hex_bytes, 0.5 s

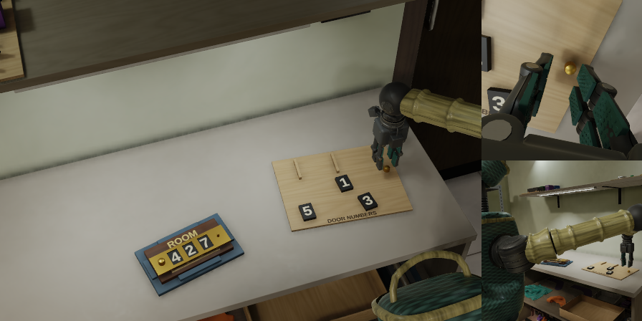R 353 1582 1355, 0 100 0, 97 0 26, 33. Camera 2471, -2 76 65, 100 3 0

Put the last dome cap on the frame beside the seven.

81888D86A800800800B48
